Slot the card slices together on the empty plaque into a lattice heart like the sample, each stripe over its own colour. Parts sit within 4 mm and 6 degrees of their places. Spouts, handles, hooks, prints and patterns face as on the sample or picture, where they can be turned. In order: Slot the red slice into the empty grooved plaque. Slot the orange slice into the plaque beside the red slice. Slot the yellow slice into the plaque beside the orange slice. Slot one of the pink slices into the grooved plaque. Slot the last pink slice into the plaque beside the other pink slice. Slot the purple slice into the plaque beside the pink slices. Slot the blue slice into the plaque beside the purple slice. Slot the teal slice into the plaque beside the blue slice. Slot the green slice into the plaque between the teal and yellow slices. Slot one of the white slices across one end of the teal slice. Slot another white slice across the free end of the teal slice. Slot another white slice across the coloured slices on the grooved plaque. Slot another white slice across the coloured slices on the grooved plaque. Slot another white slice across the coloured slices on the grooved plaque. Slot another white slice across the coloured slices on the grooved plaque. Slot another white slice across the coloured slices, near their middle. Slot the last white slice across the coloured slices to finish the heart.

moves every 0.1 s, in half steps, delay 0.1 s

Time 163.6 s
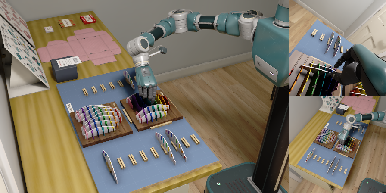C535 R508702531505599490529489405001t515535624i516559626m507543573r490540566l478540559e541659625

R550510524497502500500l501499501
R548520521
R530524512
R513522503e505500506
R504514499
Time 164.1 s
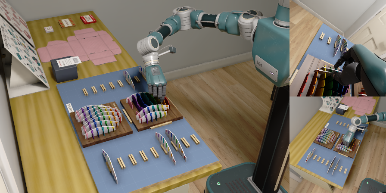C535 R517706536505599488528487405001t515535624i516559626m507543574r490540566l479539560e547659633

hold
hold
R502510499
R500520497
R502526496500498500500
R503522497t500503500i500496500
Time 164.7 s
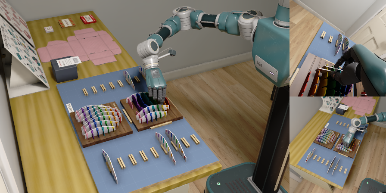C535 R517709536505599488528487405001t515535624i516559626m507543574r490540566l479539560e547659633

R502516499t500505500i500494500
R503512500t500505500
Rt500505500i501494499
R502502499t500502499
R502500499t500507497i501492497m500500499r500500498l500500499
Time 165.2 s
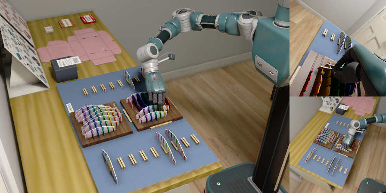C535 R517713535505599488529487405000t515539625i516554626m507543574r490540566l479539560e547661633

Rt501511495i502488495m500500497r500500497l500500497
Rt501513495i502487495l501500497
Rm500500497r500500497
Rm500500497r500500497l501501497
Rt501511496m500500497
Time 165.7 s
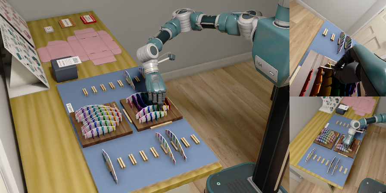C535 R517713535505599488529487405000t515541624i516552626m507543571r490540563l479539557e547661632

Rm500500497r500500497l500500498
Rm500500497r500500497l500500498
R503500500
R506502501m500500497r499501498l500501498
R506504501
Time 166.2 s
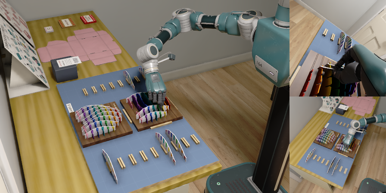C535 R517713535505599488529487405000t515541624i516552626m507544566r491540559l479540553e547661633

R503506500
R502510499t502511496m500501498r500501498l500501499
R502512499
R502498499
Rr500502499
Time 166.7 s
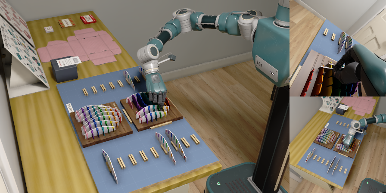C535 R517714536505599488529487405000t515541624i516552626m507544563r490541557l478541551e547661633

hold
hold
hold
hold
hold
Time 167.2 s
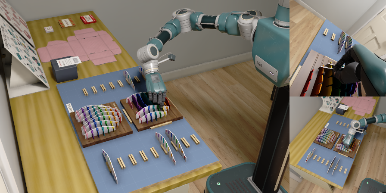C535 R517714536505599488529487405000t515541624i516553626m507545563r490543556l478541551e547661633

hold
R506502501t502513495i503485493
R508504501500502500500t503517493i504481491
R508506501
R508506501t503517493
